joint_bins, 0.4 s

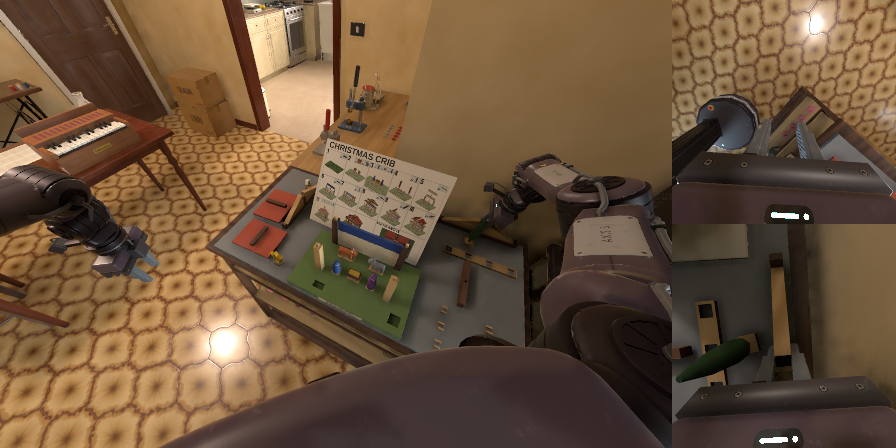R joints 77 61 -120 28 -53 46 26, 453 -663 51, 18 19 -97, 71 -70 -1, 18. L joints 106 49 -124 79 -70 14 20, 544 358 144, 0 0 -100, 99 -17 0, 36. Torso joints 830. Base. Head -18 50. Camera 130 -25 676, 60 -19 -77, -30 -95 0

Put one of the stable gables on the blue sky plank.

179 159 137 174 88 95 102 1 128 128 128 128 128 128 128 84 128 128 128 128 128 128
